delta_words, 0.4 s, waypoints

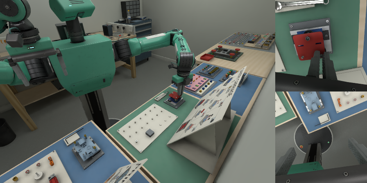R -328 215 418, 0 100 0, -85 0 -52, 110. L 230 488 662, 0 100 -1, 90 0 44, 7. Camera 556, -3 58 82, 100 5 0

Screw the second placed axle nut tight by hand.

R right 0 tipaway 0 L left 1 away 1 tipaway 0 open 10
